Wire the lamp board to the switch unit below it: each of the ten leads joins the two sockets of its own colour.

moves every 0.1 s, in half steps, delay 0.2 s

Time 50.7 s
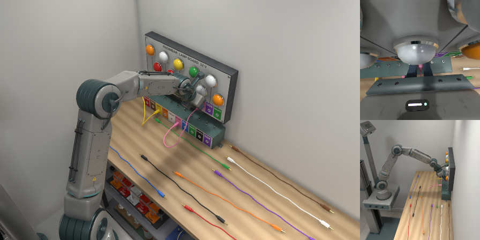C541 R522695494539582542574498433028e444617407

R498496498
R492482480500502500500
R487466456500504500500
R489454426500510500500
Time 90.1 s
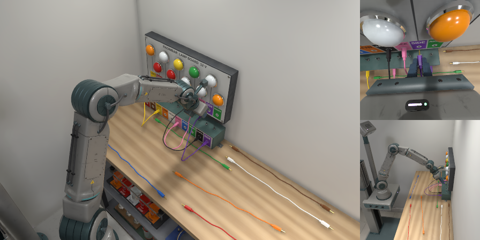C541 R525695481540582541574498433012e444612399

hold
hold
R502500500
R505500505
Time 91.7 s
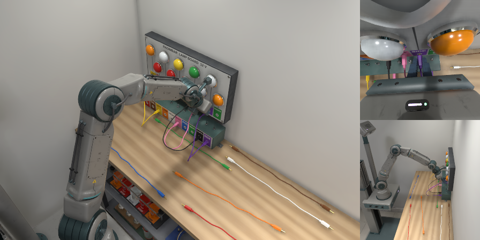C541 R528695485539582541574498433012e447615403

R523496519508502493500
R523496519508502493500
hold
R517496516
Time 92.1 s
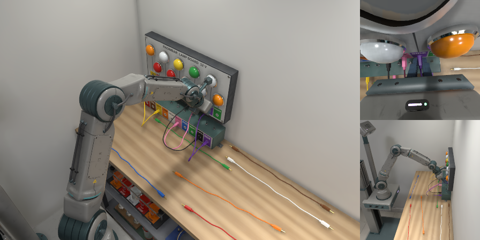C541 R529695486540581543574499433012e448615403

R514496511505500495500
R512496509503500496500
R509498506
R507498504500500498500
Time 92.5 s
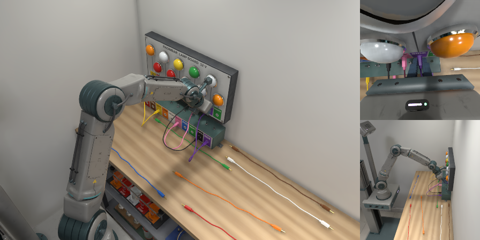C541 R529695486540581543574499433012e448615403

R506498501
R502498498498500500500
R500498498
hold
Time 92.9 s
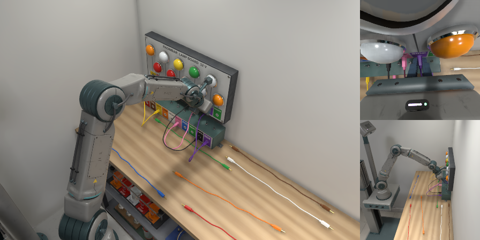C541 R529695486540581543574498433012e448615403

hold
R500500498500502502515
hold
R500500498500500500500
hold
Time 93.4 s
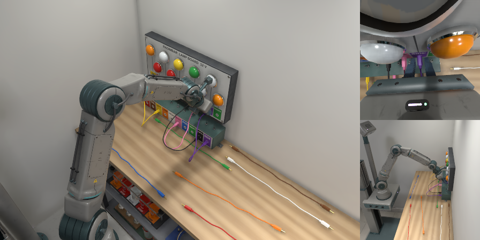C541 R529695485540582542574499433027e447615403

R494488489500500500500
R484470470500502500500
R483448443497512504500
R490434420492530511500
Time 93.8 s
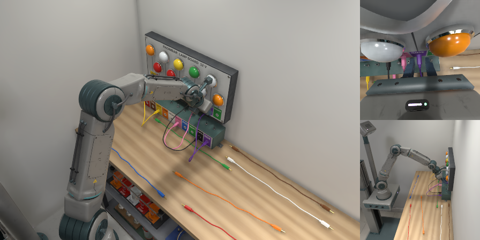C541 R528694484540582542574498433027e447614402

R509434410486544518500e466486478
R525444409483550521500
R540458415482552525500
R552474419484556525500
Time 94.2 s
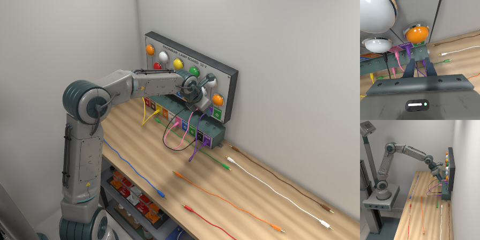C541 R527681468541587529558499419027e440609395

R559496425489558524500
R561520435494558521500
R557544444497558516500
R548566457499558512500
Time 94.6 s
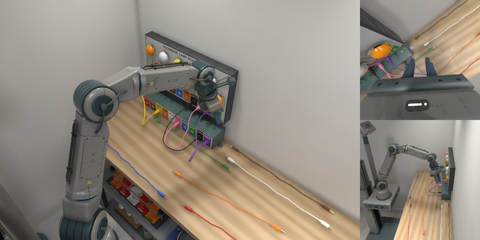C541 R537678452532595507523499403027e444612399

R535582469499560504500
R525592479498560498500
R517600485497558493500e503550564
R511606488496558489500
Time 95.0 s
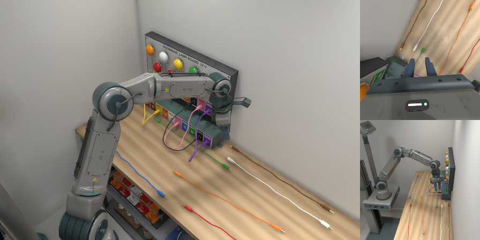C541 R546689444526597496487499401027e452620409

R508608489494554489500
R506608493496548491500
R503594495497534493500
R501578496498520498500
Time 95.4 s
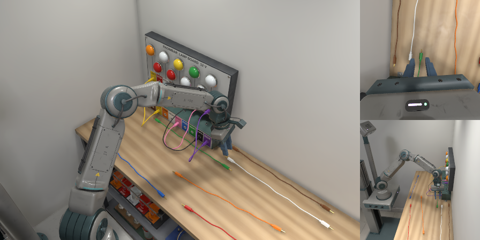C541 R548712442527594481446499416027e453631422

R498550498500508500495
R500524498
hold
R500498500
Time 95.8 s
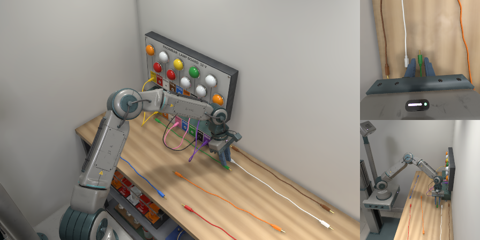C541 R549726441526594477435499424022e455640429

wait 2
R500508502500504498500
R497516504500506498500
R497526504
R500528500
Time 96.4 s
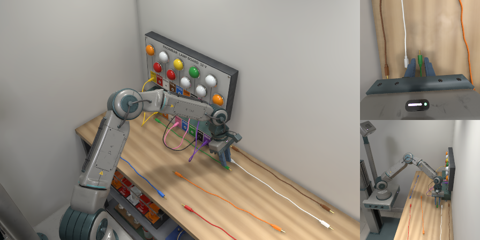C541 R549727441526594477435500424022e455640430

R500524498
R500514500
hold
hold
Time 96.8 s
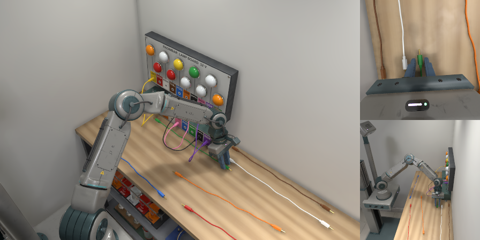C541 R549732441526594476434500425022e456643431

R500500500500500500478
hold
hold
hold
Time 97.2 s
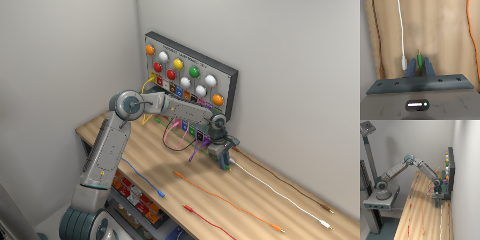C541 R548733442526594476434500425018e456643431

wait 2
R516484483
R532468464500498502500
R559458435500494500500
R577460414500490500500
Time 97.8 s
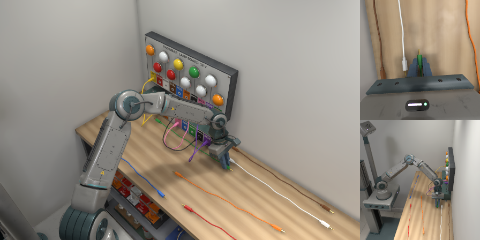C541 R550731440526593476434500425012e456643431

R591464399500486500500e563480452
R594466393500482500500e568484447
R595468389500480500500
R591466388500478498500
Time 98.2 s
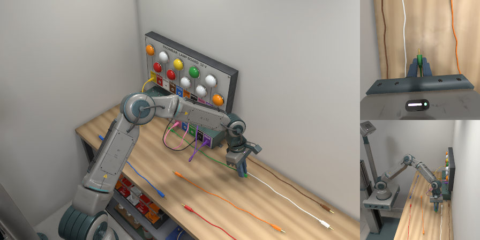C541 R563724425527594478438499421012e466638423

R587466386500476500500
R584462385500474500500
R578458382500474500500
R568452379500474498500
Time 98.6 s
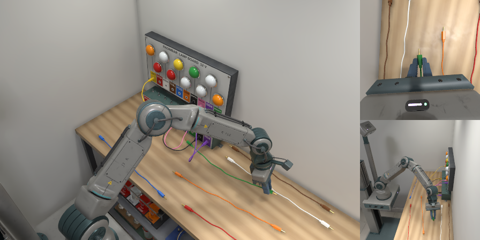C541 R583717399530594482453499412012e480635409

R556442379500472498500
R546434381500472500500
R525426391500472500500
R502420411500474500500
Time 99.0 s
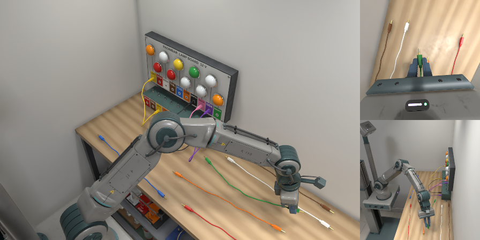C541 R596706375533594488471499404012e490632392

R472418449500476500500
R448424487500478500500e445448480
R422434533500476500500
R406440566500472500500
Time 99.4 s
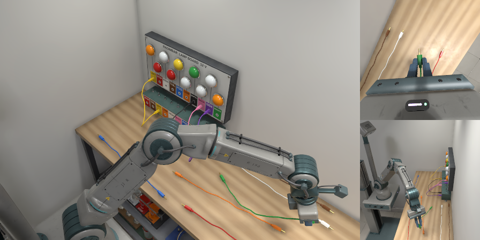C541 R594691359534594494488499401012e490626377

R397450589500470500500
R397460599500468502500
R398468607500468502500
R399474610500468502500
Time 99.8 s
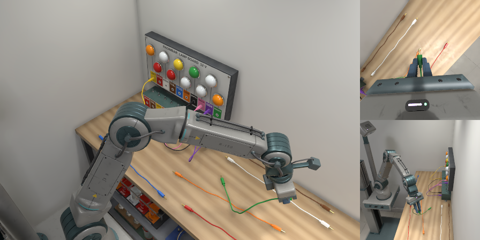C541 R576680373535594501507499400012e471613377

R399480612500470500500
R401486612500470502500
R400492614500470502500
R400496614500470502500
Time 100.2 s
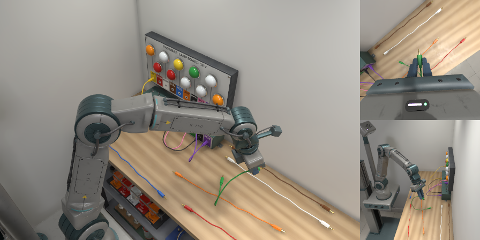C541 R556675395534594508528498404012e453605373

R400500616500472500500
R400504614502472500500
R402512614502472500500
R402516614502474500500
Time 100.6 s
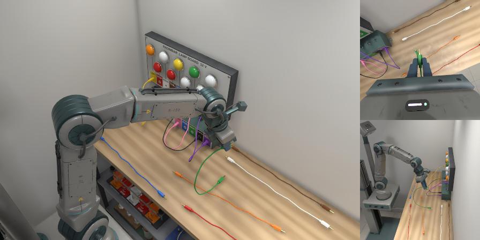C541 R539674415532594514545498411012e443603369

R406522617500476500500
R409526620500478502500
R419532622500478502500
R431538624500480500500
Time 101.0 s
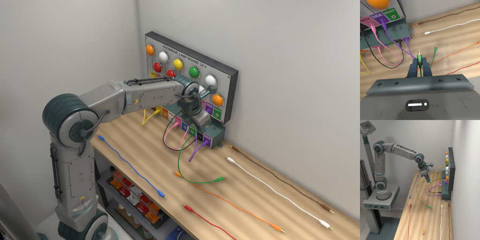C541 R520677439529594520561498420012e439602370

R460544620502482500500
R491550611502486500500e522530590
R518562581
R526576552500496500500
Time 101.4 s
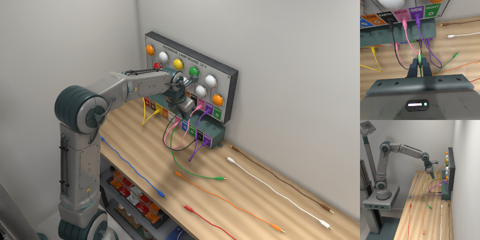C541 R506686467525594524572498431012e441605382

R518598520
R505616503
R494618501
R487606505
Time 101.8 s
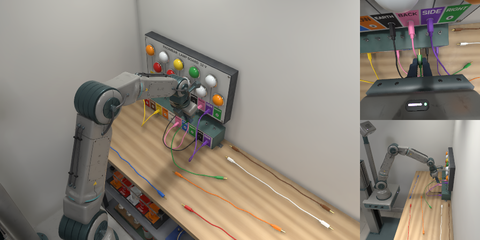C541 R510703476524594524574498433012e446611397

R488584510
R490562510
R495538505
R497522504
